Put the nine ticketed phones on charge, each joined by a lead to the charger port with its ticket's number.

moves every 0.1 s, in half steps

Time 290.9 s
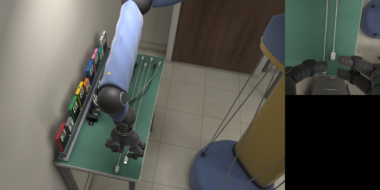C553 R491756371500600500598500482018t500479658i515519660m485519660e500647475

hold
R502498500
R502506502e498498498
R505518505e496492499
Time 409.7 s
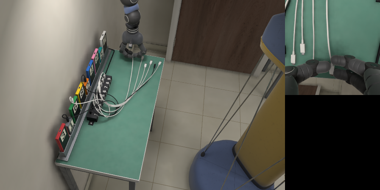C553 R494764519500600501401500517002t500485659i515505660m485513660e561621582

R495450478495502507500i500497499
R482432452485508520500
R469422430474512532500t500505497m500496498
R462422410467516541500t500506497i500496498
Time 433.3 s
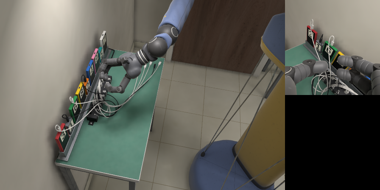C553 R468714430421555475455474585018t500479659i515519660m485519661e569669563

R545500581514480484500
R551512584518478482500
R562530587519476479500
R569544592521474479500
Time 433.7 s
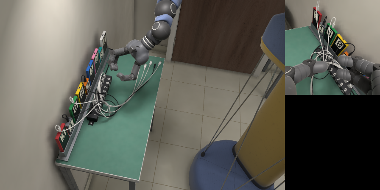C553 R478717445430566471441471576018t500479659i515519660m485519661e567639580

R573550595523472477500
R576552599525472477500
R576552601525472477500
R578554601525472477500
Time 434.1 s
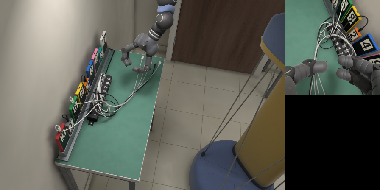C553 R495730467449581471422470555018t500479659i515519660m485519661e565609587

R578552601525472475500
R575552597525474475500i500499500m500499500
R569550594525476475500t500503499i500497499m500497499
R564548586525480475500t500501500i500499500m500499500
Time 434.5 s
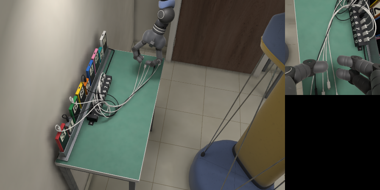C553 R508740484466591477410476538016t500480658i515518660m485518660e561591587

R554544576523484473500t500503499i500497499m500497499
R550542570522488471500t500499500i500499500m500499500
R545540565522490471500t500502499i500497499m500497499
R542538561523492473500t500500501i500500501m500501500
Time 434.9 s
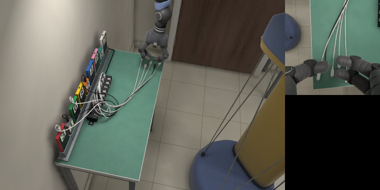C553 R520751501488599490404491525012t500482658i515516659m485516660e562594587

R537532550519492477500m500501500
R529524539516494482500
R518514526513496488500
R510506513507498493500
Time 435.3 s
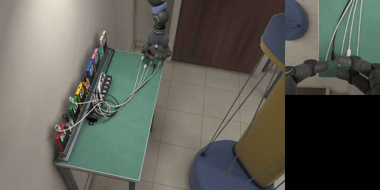C553 R525756509499600499402499521013t500481659i515517661m485517660e564603587

R505502505
hold
hold
hold
hold
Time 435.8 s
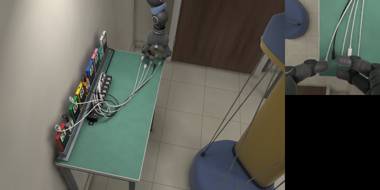C553 R525756509500600500402500520013t500481659i515517661m485517660e564604587

R501506496
R501516492
R500530488500498502500
R500536486501498504500
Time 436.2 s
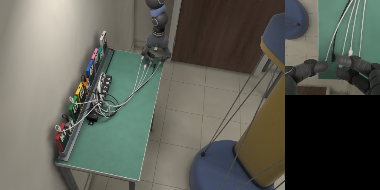C553 R525760508500600500402500520013t500481659i515517661m485517660e565610587

R502542486501498506500
R500540488499498506500
R501534490
R501526494
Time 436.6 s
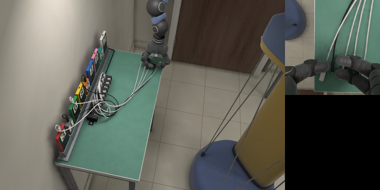C553 R525769505497600499402497519013t500481659i515517661m485517660e568620586

R502520500
R504516499
hold
hold
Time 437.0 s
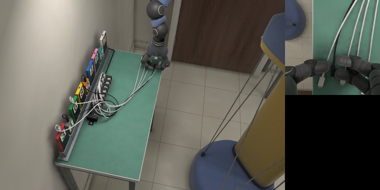C553 R525772505497600499402497519012t500482658i515517661m485516659e569623586

R502502500
Rm500500501
Rt500500501i500498499m500499501
Rt500504501i500494500m500496501
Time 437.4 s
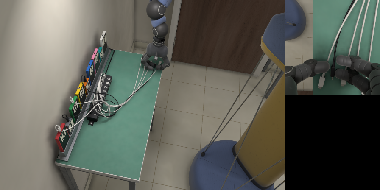C553 R525772505497600499402497519012t500482658i515516660m485516660e569623586

Rm500496501
Rt500498501i500495500m500495500
Ri500494500m500495500
Ri500494500m500495500
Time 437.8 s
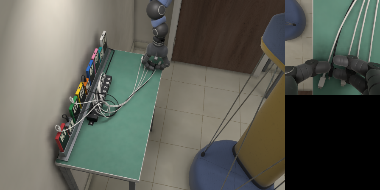C553 R525772505497600499402497519004t500484657i515510661m485511660e569623586

Ri500494500m500501500
Rt500500501i500499499m500499499
Rt500502500i500498498m500498499
Rt500504499i500497497m500495498
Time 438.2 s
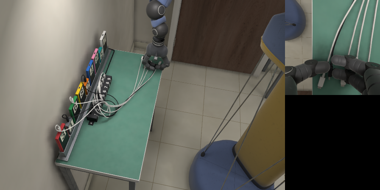C553 R524772505497600499402497519003t500483657i515507661m485510660e569623586

Rt500505499i500495497m500495498
R502500500m500495498
hold
R502494500
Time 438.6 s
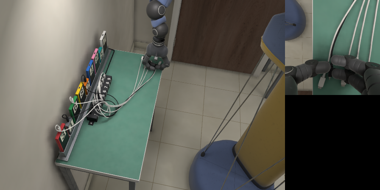C553 R525772505497600499402497519001t500484657i515506660m485509660e569623586

R502486500
R502478500
R502474498i500496498
R502472498
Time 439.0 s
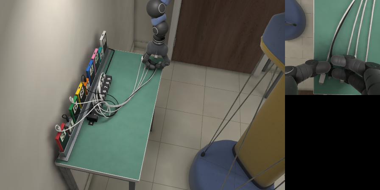C553 R525769505496600499402497519001t500484658i515506660m485509660e568620586

R502468500
R502472500
R502480498
hold
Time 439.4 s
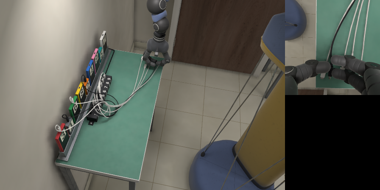C553 R525764505496600499402497519001t500484658i515506660m485509660e567615587

R502494500
hold
hold
R501480494
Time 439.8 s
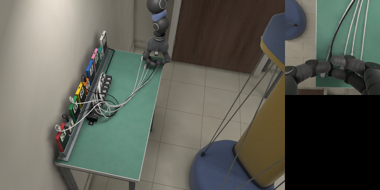C553 R525764505496600499402497519001t500484658i515506660m485509660e566615587

R499460492
R487446496493504509500
R479442497486506518500
R472440500479508523500m500494498e471348496
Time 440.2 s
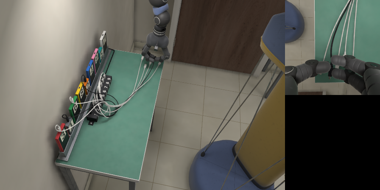C553 R522755505490599495403492521001t500484658i515506660m485509660e563600587

R466442502475512527500t500505498i500495497m500494497e481356490
R461442507472514532500
R455442510470518534500
R439440508466528535500
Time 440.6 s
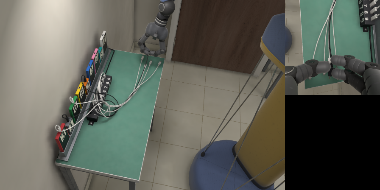C553 R513743505470593480408477533000t500484658i515505660m485509661e560574585

R422438504460538535500
R414436503459544538500
R412436504459544538500
R413440501461546537500
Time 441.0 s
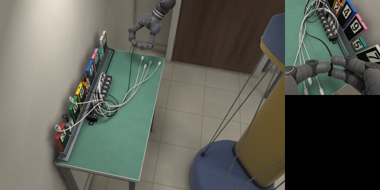C553 R495730506442576470429471564000t500484658i515505660m485509661e562570585

R415450499463546537500
R419472495463546537500
R425494494465546537500
R430506493466546535500
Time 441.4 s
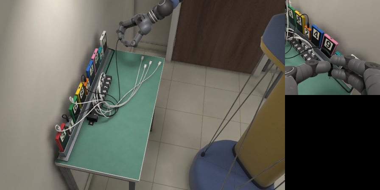C553 R477723505418552476460477589000t500484658i515505660m485509661e564589588

R432506493468546534500
R437508494472542532500
R443510495476538531500
R451514498482536533500
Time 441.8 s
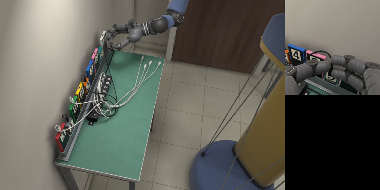C553 R463725505405530494491492599000t500484658i515505660m485509661e567623586

R460522501490532534500
R466528504498528533500
R473526506502524530500e536654437
R478522505501520526500e543636440
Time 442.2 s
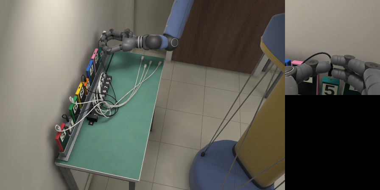C553 R454729506401509511511496599000t500484658i515505660m485509661e573655575

R489516506501514520500e538600453
R495508505502510512500e526564466
R500504502501506506500
R502500500
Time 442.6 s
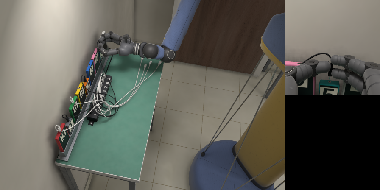C553 R452732507402499518518497598000t500484658i515505660m485509661e579669568

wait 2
R502496498
hold
R500496498
hold
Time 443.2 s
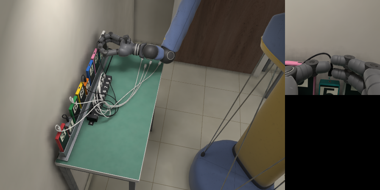C553 R452732507402499519519497598000t500484658i515505660m485509661e579670567

hold
R504498499502500502500e508506499
R508500499506500501500e516512498
R508502499e520516497
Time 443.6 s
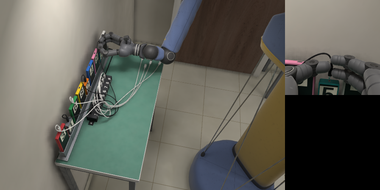C553 R452732507402498519519494598000t500484658i515505660m485509660e580671567

R508504499e518514498
Re512508498
hold
hold
hold
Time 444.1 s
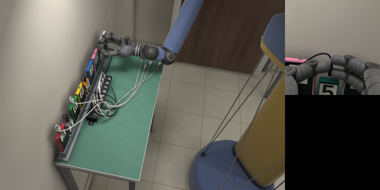C553 R453733507402498518519494598000t500484658i515505660m485509660e583673567

hold
hold
R504496501
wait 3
R500496498
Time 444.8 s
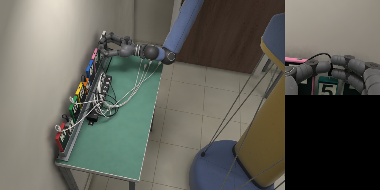C553 R453733507402498518519494598000t500484658i515505660m485509660e583673567

R497496496e512510496
R497498496e520516495
R500500498e520516495
R500498498e516512496
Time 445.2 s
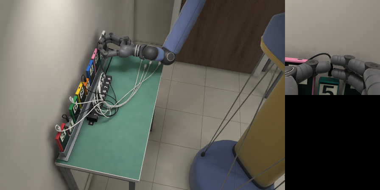C553 R452733507402498519519494598000t500484658i515505660m485509660e586675566

R500500500e518512496
R500504500e518514496
R500506500e517516494
hold
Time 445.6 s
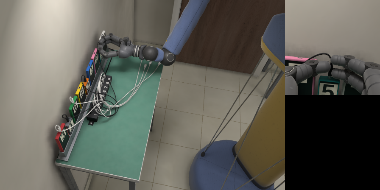C553 R452734507402498519519494598000t500484658i515505660m485509660e590679565

hold
hold
Rt500507497i500495497m500493497
Rt500509496i500493496m500491496
R500502500m500491495
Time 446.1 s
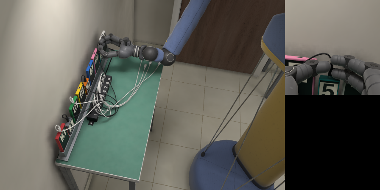C553 R452734507402498519519494598000t500485658i515505660m485509661e590679565

R500506500t500510495i500492496
R500510502500498498500m500490495
R500512502
R498512502502500498500
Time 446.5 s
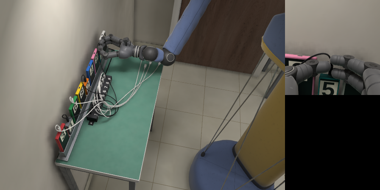C553 R452735507402499518518494598000t500485658i515504660m485509661e590679565

R498512500502500498500
R498510500
hold
hold
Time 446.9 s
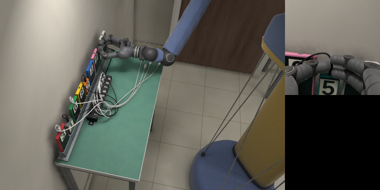C553 R452736507402500519519494598000t500485658i515504661m485509661e590679564

R500504502
R500500502
R498496500
R500492500
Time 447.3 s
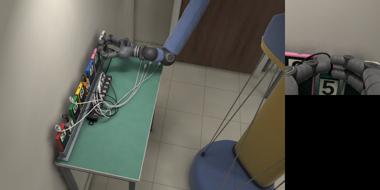C553 R452736507402501519519494598000t500485658i515504661m485509661e590679565

R500490500
hold
hold
R502494500
R502496500t500507496i500497496m500494496
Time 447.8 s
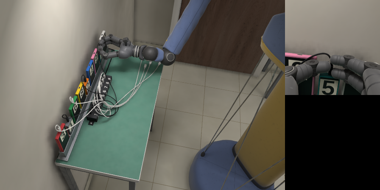C553 R452736507402501519519494598000t500485658i515504661m485509661e591679565

Rt500501498i500506498m500503498
Rt500495500i500513499m500509499
Rt500494501i500513500m500510500
Rm500510501
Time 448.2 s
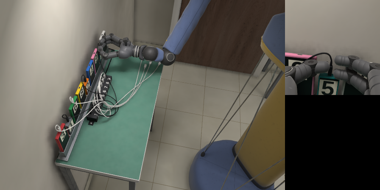C553 R452736507402500519518494598011t500481658i515515660m485514659e590679565

Rm500509502
Rm500507502
Rm500506502
hold
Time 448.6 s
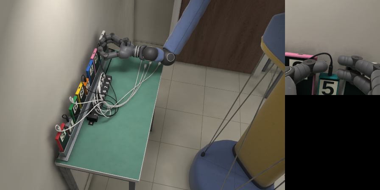C553 R452736507402500519519494598018t500479659i515519660m485520659e591679565

R508494499
R516492498m500504503
R524490497m500502502
R527488494m500497500
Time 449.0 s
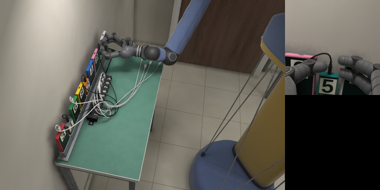C553 R455735507402500519518494598020t500479659i515519660m485524661e592678566

R531484494497494492500m500496499
R537476493496484482500e502420564
R542470495495478474500m500498499
R544472496496478472500
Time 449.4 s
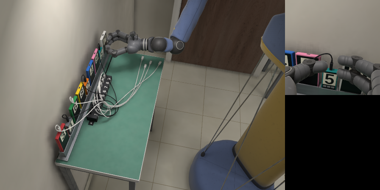C553 R463731505401514508507495600018t500479659i515519660m485520660e592664577

R540474497501478476500
R538476497503478477500
R536478499503478477500
R537482505507476477500
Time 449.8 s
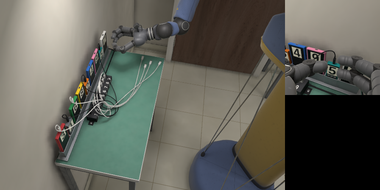C553 R470727505405530493491493599018t500479659i515519660m485520660e584635588

R540484509514474480500
R542484511516474482500
R542486511517474480500
R540484511517474480500
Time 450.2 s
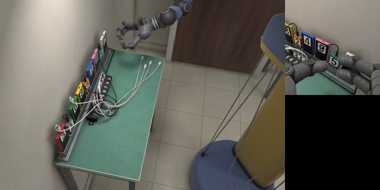C553 R479725507412544481472485595018t500479659i515519660m485520660e568604589

R540484511517474480500e427356465
R542484513517472480500e445368467
R546486514519472479500e460378469
R564508514525468473500e472394471
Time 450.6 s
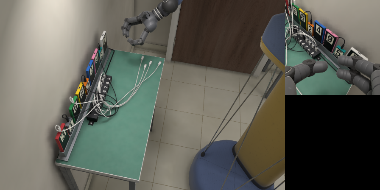C553 R488724509425559472451479585018t500479659i515519660m485520660e556577583

R582534511530464468500e474418471
R596550510535460463500e470432468
R604560508537458461500t500501500i500499500m500499500e465450466
R606564508539458457500t500501499i500499499e466466468
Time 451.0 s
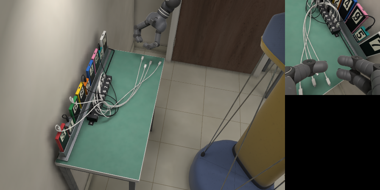C553 R508736511451582472425476562018t500479659i515519660m485519660e550563577

R606566508538460455500t500504498i500496499m500496499e466490472
R590562508536468455500t500502499i500499499m500499499e471514482
R570558511535478457500t500504499i500497499m500497499e479540493
R554550513531486462500t500499501i500500501m500500501e486556502
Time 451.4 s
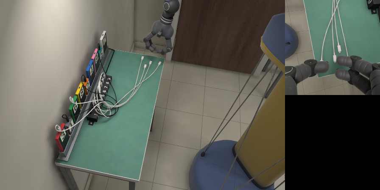C553 R524748513479596484410487542012t500482657i515517659m485517659e545565573

R544542512526490466500t500499501e506578517
R534530510521494473500i500501501e531584536
R523520507515496480500e544582543
R513510504509498489500e539562533
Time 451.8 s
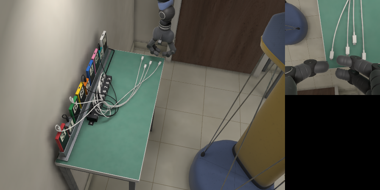C553 R532756515499600498406500535013t500481658i515517660m485517660e548579578

Re525538519
hold
R502496498502500500500
R502496498
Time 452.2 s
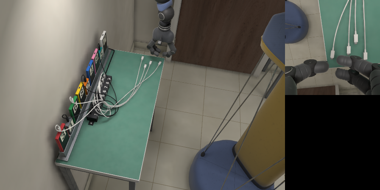C553 R533756516500600500406500535013t500481658i515517660m485517660e551583580

hold
R502498500
hold
hold
R500498498
